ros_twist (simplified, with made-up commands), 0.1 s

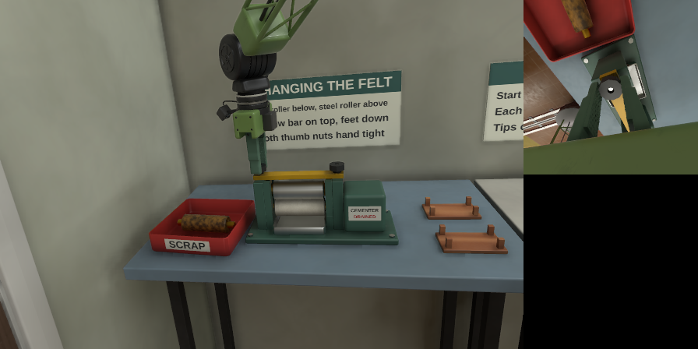R 1002 207 141, 0 0 -100, 77 -64 0, 28. Base. Camera 246 452 411, 90 -30 -33, -34 -93 -9

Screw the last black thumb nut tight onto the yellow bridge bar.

twist: {linear: {x: 0.003, y: -0.003, z: -0.001}, angular: {x: -0.01, y: 0.00, z: -1.30}}
gripper: {position: 0.015}
cmd_vel: {linear: {x: 0.000, y: 0.000}, angular: {z: 0.00}}
